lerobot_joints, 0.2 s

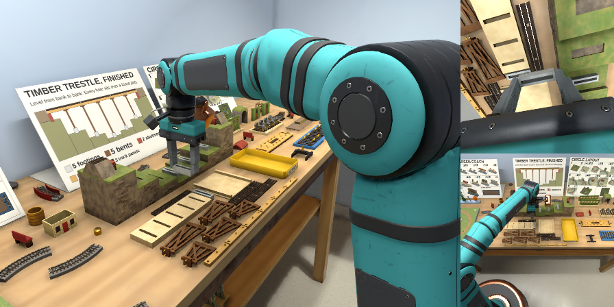R joints -27 8 92 0 80 63, 665 304 88, 0 1 -100, 59 80 1, 58. Base. Camera -134 241 445, 92 -6 -38, -7 -100 -1
{"j1.pos": -26.6, "j2.pos": 7.7, "j3.pos": 92.1, "j4.pos": 0.3, "j5.pos": 79.8, "j6.pos": 63.1, "grip.pos": 52, "forward.pos": 0.0, "left.pos": 0.0, "turn_left.pos": 0.0}

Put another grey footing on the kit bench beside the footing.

{"j1.pos": -23.9, "j2.pos": 5.4, "j3.pos": 92.2, "j4.pos": 0.0, "j5.pos": 82.3, "j6.pos": 60.4, "grip.pos": 47, "forward.pos": 0.2, "left.pos": -0.1, "turn_left.pos": 0.0}
